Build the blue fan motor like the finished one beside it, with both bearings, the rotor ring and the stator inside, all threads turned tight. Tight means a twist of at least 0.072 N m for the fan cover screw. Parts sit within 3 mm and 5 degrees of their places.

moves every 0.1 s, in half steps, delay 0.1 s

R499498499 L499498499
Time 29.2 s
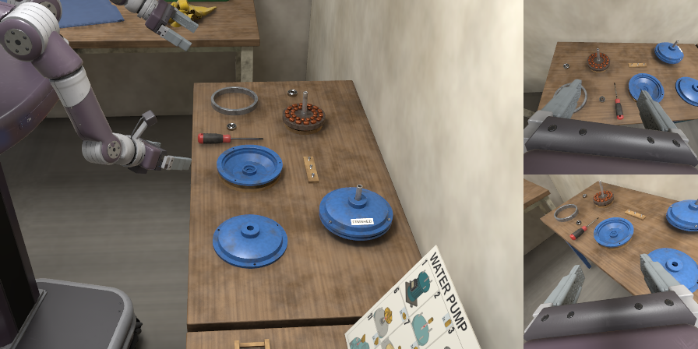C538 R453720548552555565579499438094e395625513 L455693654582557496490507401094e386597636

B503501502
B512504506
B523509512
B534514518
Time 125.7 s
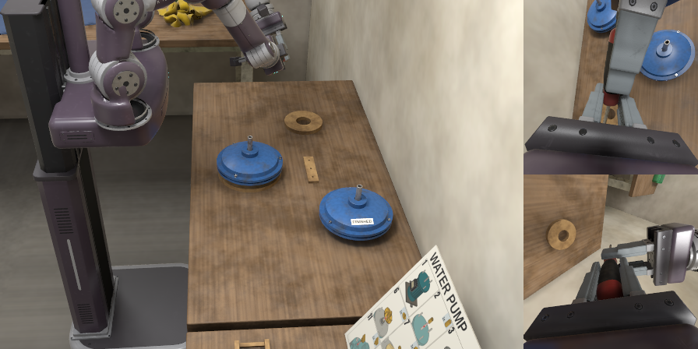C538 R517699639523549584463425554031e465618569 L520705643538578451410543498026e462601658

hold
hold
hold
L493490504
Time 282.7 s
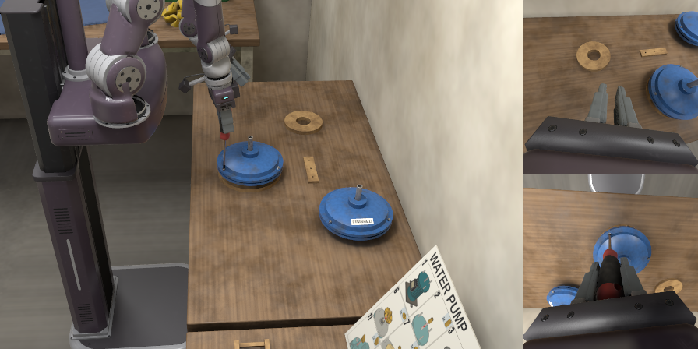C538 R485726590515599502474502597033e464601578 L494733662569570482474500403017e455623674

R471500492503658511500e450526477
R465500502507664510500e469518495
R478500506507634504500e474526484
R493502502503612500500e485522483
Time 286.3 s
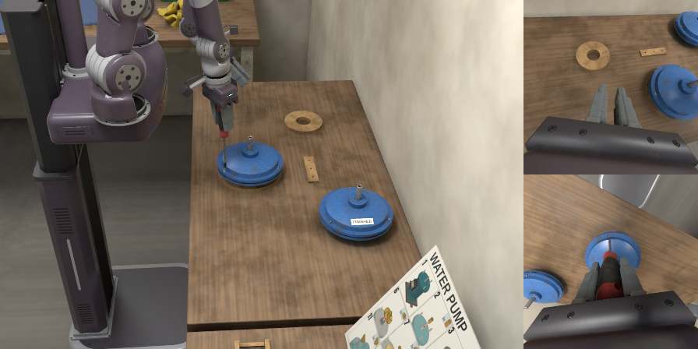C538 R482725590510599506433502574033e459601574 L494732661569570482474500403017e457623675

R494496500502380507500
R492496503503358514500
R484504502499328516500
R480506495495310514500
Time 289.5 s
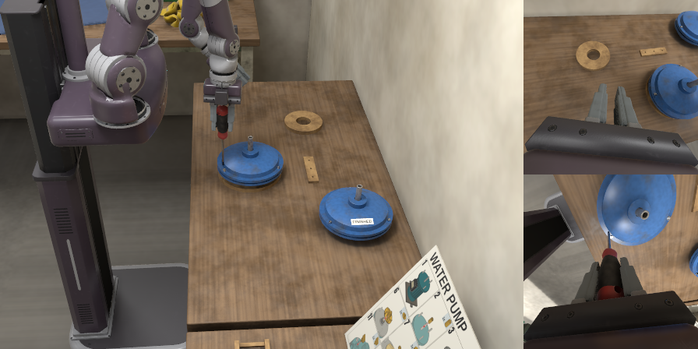C538 R480726587497599488599501485033e464604579 L494732661569570482474500403017e456623674

R504500504504562498500e443534444
Re442534442
R502494504e451528450
Re455530452
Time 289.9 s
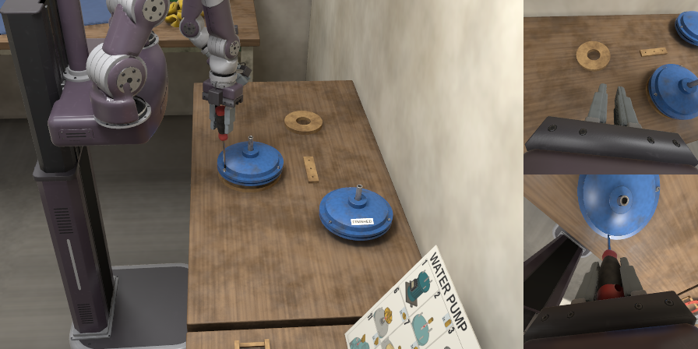C538 R480726587497599489587497451033e465603580 L494732661569570482474500403017e455623674

Re456530450
Re456530450
Re456530450
hold
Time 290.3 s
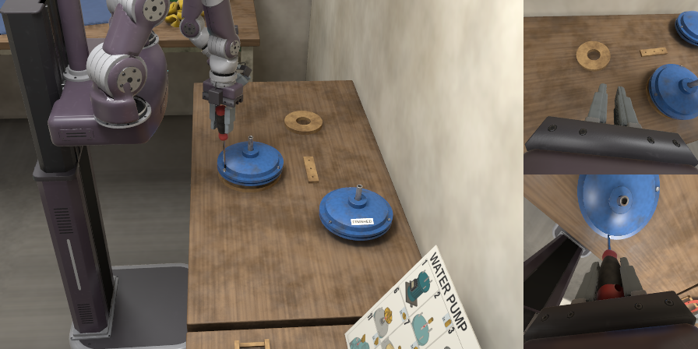C538 R480726587497599489588497452033e465603580 L494732662569570482474500403017e455623674

hold
R504494501504492507500e503498489 Le496502496
R503490500503472506500e448518451
R501490499504436504500e470502482 Le490500493
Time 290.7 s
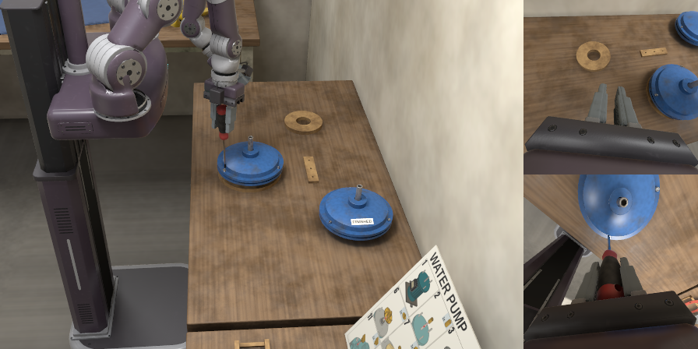C538 R481726588496599489589498453033e470601583 L495733662569570481474500403017e456623675

R501490499504404504500e431524448
R503496500503388503500e455514469 Le506500505
R501496499502368504500e461508474
R499496499501370501500e422536440
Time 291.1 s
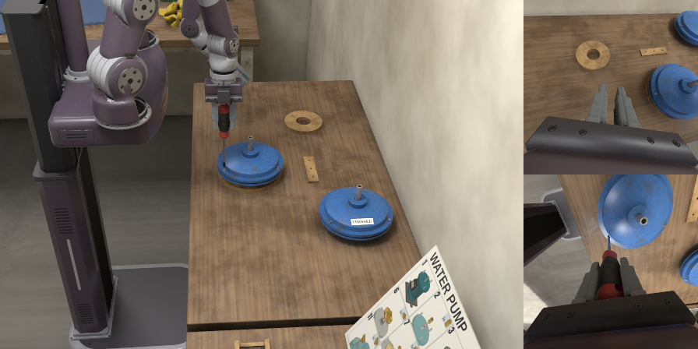C538 R482724588502599490598500519033e462604578 L494732662569570482474500403017e455623673

R499502499499382501500 Le501504501
R496496499500378503500
R497496500501380501500
R499504501500382500500
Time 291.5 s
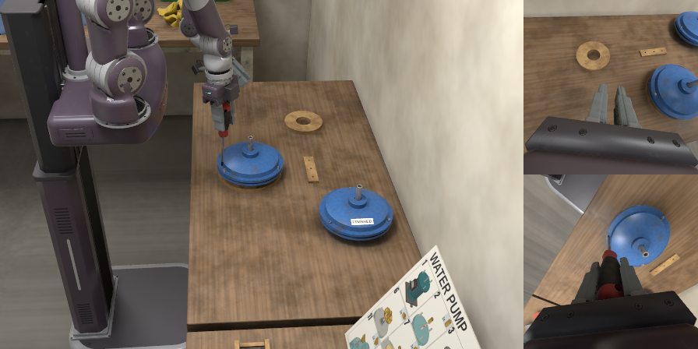C538 R482724589509599495547501588033e453606571 L494732661569570482474500403017e455622674

R500498503500384500500
R497498500499382501500
R496498502500384500500
R496500502500390500500
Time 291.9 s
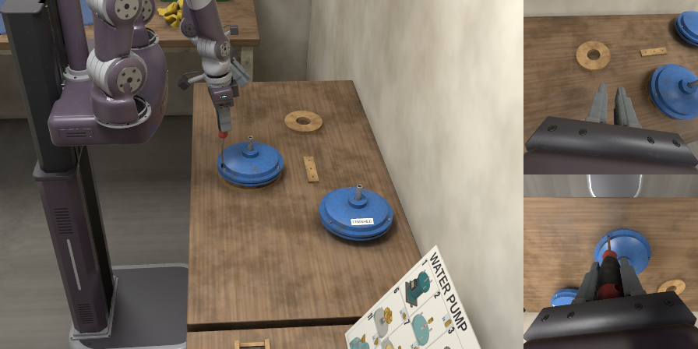C538 R482725589510599503465501593033e456603572 L494732662569570482474500403017e455623674

R497500500500394500500
R497500500501392501500e541492512
R496498502502388504500e446526444
R494498500500370503500
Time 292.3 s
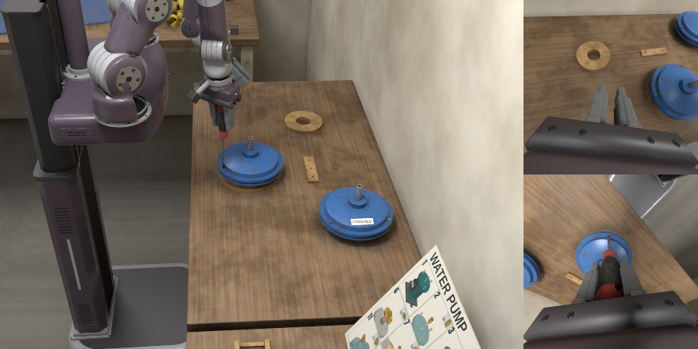C538 R482725591507599509414501551033e466600576 L495732662569570482474500403017e456623674

R483496484493336502500
R488486466489308497500
R491498448483296489500
R496504441481304488500
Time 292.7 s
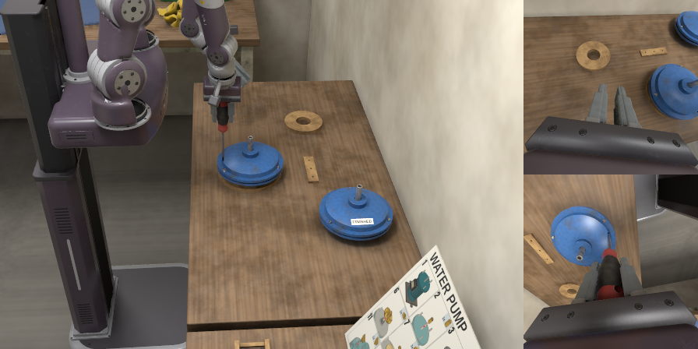C538 R480724596497598519401500483033e461603571 L494732662569570482474500403017e455623673

R499504460488340492500
R498500487497372497500
R497500497500384500500
R499500499503418500500
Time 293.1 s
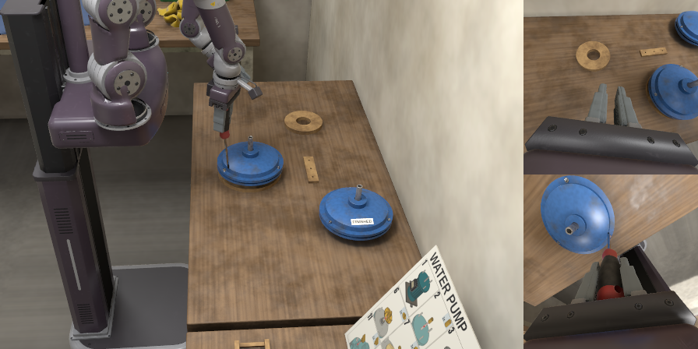C538 R480724589490599502475499403033e458607568 L494732661569570482474500403017e455623673

R499502501504464498500
hold
hold
R503484506506496497500
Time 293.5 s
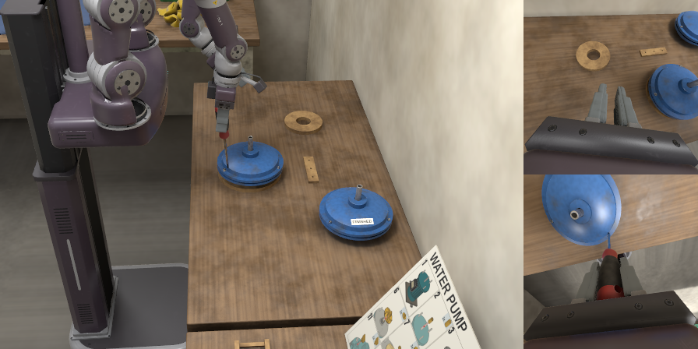C538 R480725588489599498502499400033e458608569 L494732661569570482474500403017e455623673

R505468510506492497500
R503462517503490500500
R508466524500488500500
R508488521500488500500
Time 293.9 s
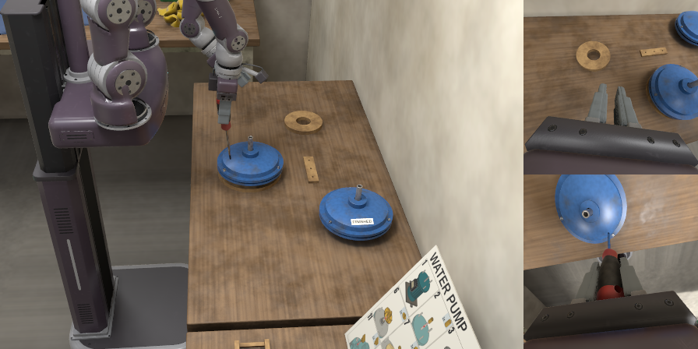C538 R481718591490599500508501400033e455605568 L494732662569570482474500403017e455623673

R506510517500492500500
R503514508501496501500
hold
hold
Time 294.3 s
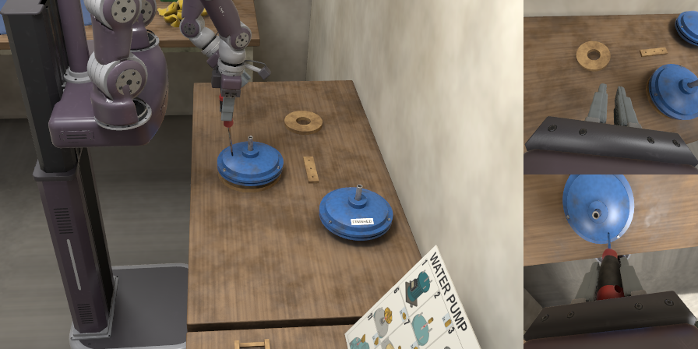C538 R483720595489599499513501401033e457606570 L494732662569570482474500403017e455623673

hold
hold
hold
R492506485
R485512469
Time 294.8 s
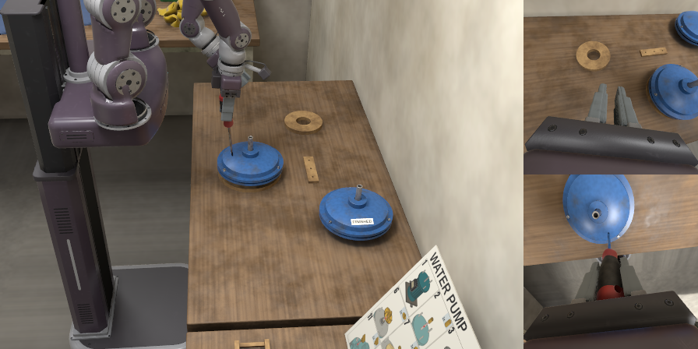C538 R483720594489599500513501401033e457606570 L494732662569570482474500403017e455623673

R482516464
R485518466
R490518479
R497516492
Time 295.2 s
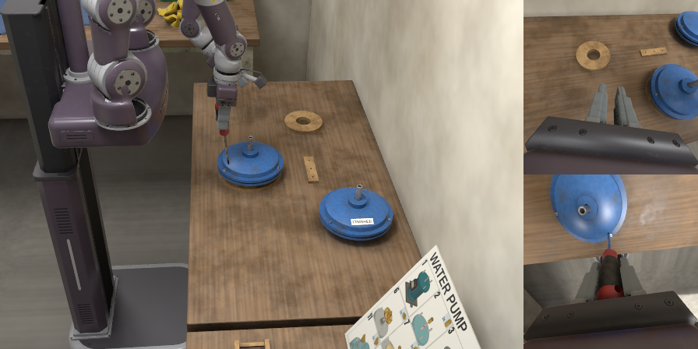C538 R480723588489599500513501401033e457606568 L494732661569570482474500403017e455623673

R499508499
hold
hold
R499498499
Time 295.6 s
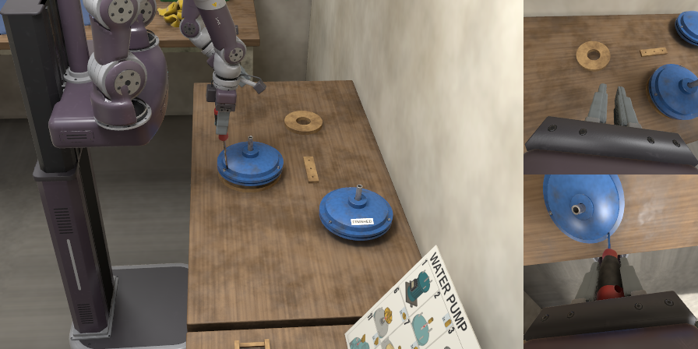C538 R479726587489599499513501401033e458608569 L494732662569570482474500403017e455623673

hold
R499502499
R500504500
hold
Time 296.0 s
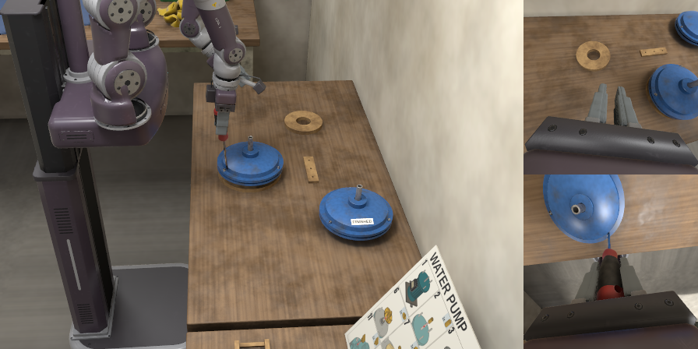C538 R479726587489599499513501401033e458608569 L494732662569570482474500403017e455623673

hold
hold
R500490500
R499484499
R499480499500498497500
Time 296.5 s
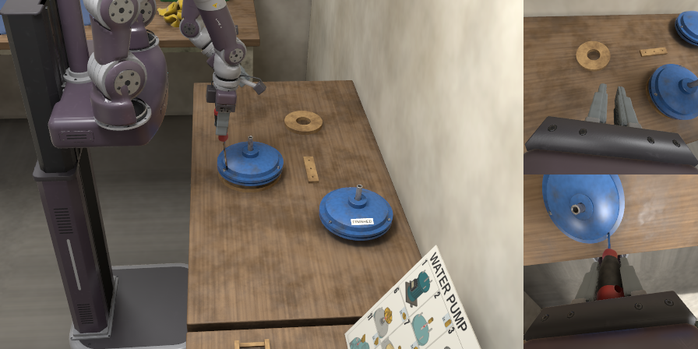C538 R479726587489599499513501401033e458608569 L494732662569570482474500403017e455623673

R497482497
R497488497500500500500
hold
hold
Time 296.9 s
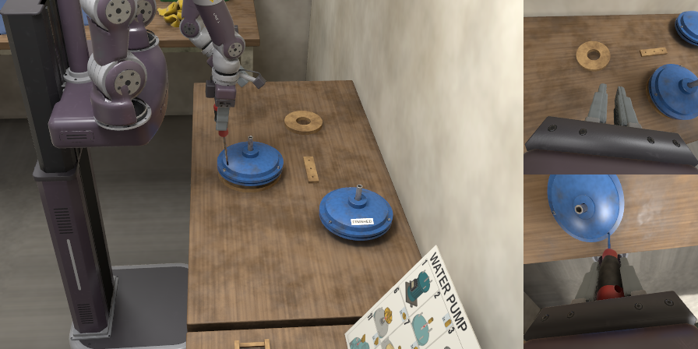C538 R479722587490599499514501401033e456606567 L494732662569570482474500403017e455623673

hold
hold
R503492511
R509488522
R511486527500502500500
